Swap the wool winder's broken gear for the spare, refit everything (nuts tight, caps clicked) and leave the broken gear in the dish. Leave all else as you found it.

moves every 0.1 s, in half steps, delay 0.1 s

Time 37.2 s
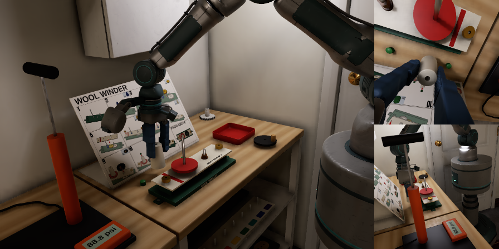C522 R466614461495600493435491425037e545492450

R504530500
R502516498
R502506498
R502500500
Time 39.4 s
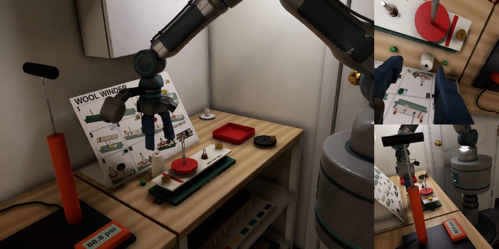C522 R466603460493599492435489425083e549488448

R541404463491500505500
R548412455491500505500
R555428448491500505500
R559448445493500505500
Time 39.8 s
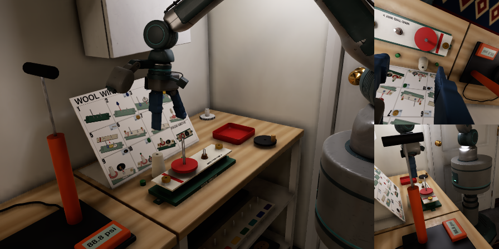C522 R474584452488598487436483426090e562475445

R552486452494500503500
R536528466494500503500
R520560482
R509572493
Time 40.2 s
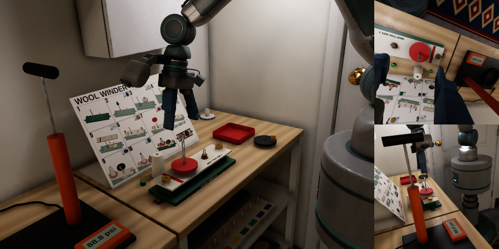C522 R483584443485597483436478426090e571468441

R504572497
R504572500
R504570500
R502570500
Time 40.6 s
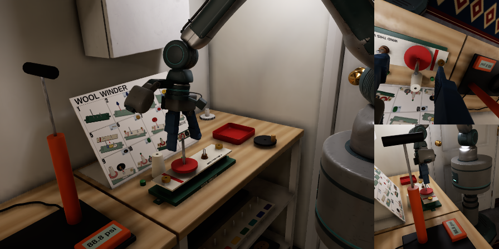C522 R483600443486597483436478426090e565473442

R502566500
R502556500
R504542500
R504528500
